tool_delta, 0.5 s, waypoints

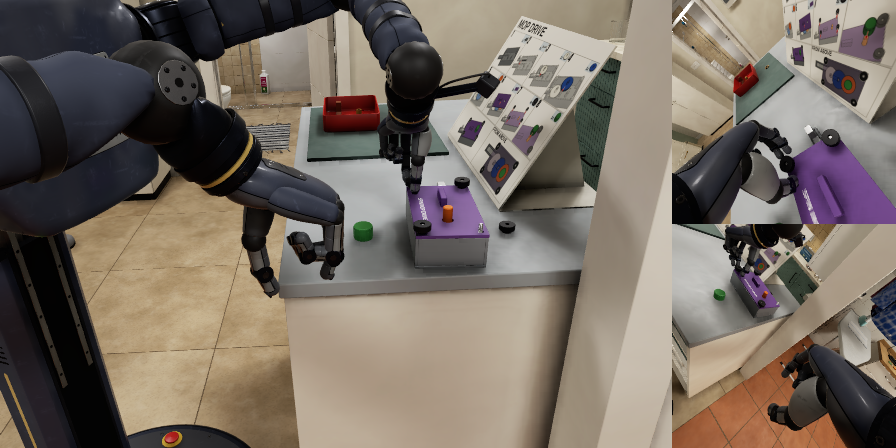R -47 280 449, 0 100 0, 90 0 43, 27, tips 15 17 124, 15 75 125, 6 43 74, -10 41 66, -21 39 59. L 112 336 818, 0 100 0, -1 0 -100, 32, tips 15 -23 124, 24 -70 125, 6 -70 125, -10 -40 66, -21 -39 60. Base. Camera 1286, -2 45 89, 100 4 0

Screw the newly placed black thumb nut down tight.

R500500500500500500499t500500500i500500500m500500500l500499499 L500499500500500502483t500492500i500510500m500510500r500500500l500500500 B500500500
